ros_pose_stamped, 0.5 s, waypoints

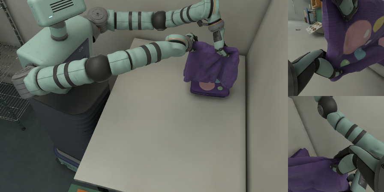R 569 246 311, 44 39 -81, -26 92 31, 5, tips 14 33 103, 18 49 104, 3 52 104. L 700 282 313, 59 37 -72, -26 93 26, 4, tips 13 -31 104, 18 -48 106, 4 -48 105. Base. Camera 732 -584 1018, -27 55 -79, 90 44 0
right_pose: {position: {x: 0.5685, y: 0.2456, z: 0.3110}, orientation: {x: -0.089, y: 0.947, z: 0.185, w: 0.249}}
right_gripper: {position: 0.0049}
right_thumb: {thumb_x: 0.0143, thumb_y: 0.0330, thumb_z: 0.1026}
right_index: {index_x: 0.0179, index_y: 0.0492, index_z: 0.1042}
right_middle: {middle_x: 0.0033, middle_y: 0.0517, middle_z: 0.1036}
left_pose: {position: {x: 0.6996, y: 0.2818, z: 0.3127}, orientation: {x: -0.081, y: 0.923, z: 0.169, w: 0.337}}
left_gripper: {position: 0.0041}
left_thumb: {thumb_x: 0.0126, thumb_y: -0.0311, thumb_z: 0.1038}
left_index: {index_x: 0.0185, index_y: -0.0477, index_z: 0.1055}
left_middle: {middle_x: 0.0038, middle_y: -0.0478, middle_z: 0.1051}
base: {forward: 0.0000, left: 0.0000, turn_left: 0.000}

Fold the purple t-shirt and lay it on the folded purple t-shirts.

right_pose: {position: {x: 0.5655, y: 0.2441, z: 0.3089}, orientation: {x: -0.088, y: 0.947, z: 0.185, w: 0.249}}
right_gripper: {position: 0.0001}
right_thumb: {thumb_x: 0.0139, thumb_y: 0.0425, thumb_z: 0.0990}
right_index: {index_x: 0.0171, index_y: 0.0421, index_z: 0.1019}
right_middle: {middle_x: 0.0034, middle_y: 0.0499, middle_z: 0.1029}
left_pose: {position: {x: 0.7026, y: 0.2823, z: 0.3158}, orientation: {x: -0.083, y: 0.929, z: 0.168, w: 0.320}}
left_gripper: {position: 0.0000}
left_thumb: {thumb_x: 0.0143, thumb_y: -0.0455, thumb_z: 0.0985}
left_index: {index_x: 0.0171, index_y: -0.0358, index_z: 0.1006}
left_middle: {middle_x: 0.0040, middle_y: -0.0424, middle_z: 0.1026}
base: {forward: 0.0000, left: 0.0001, turn_left: 0.000}
